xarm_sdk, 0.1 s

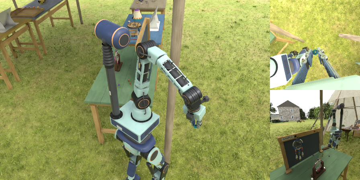R 48 -379 477, 33 -2 -94, -4 -100 1, 21. Base. Camera -747 -678 1360, 57 54 -62, 66 -75 -5
arm.set_servo_cartesian([48.0, -379.3, 477.3, 179.4, -19.6, -1.9])
arm.set_gripper_position(128)
base.move(0.0, 0.0, 0.0)

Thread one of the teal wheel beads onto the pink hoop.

arm.set_servo_cartesian([47.9, -379.5, 477.2, 179.4, -19.6, -1.9])
arm.set_gripper_position(93)
base.move(0.0, -8.1, 1.3)
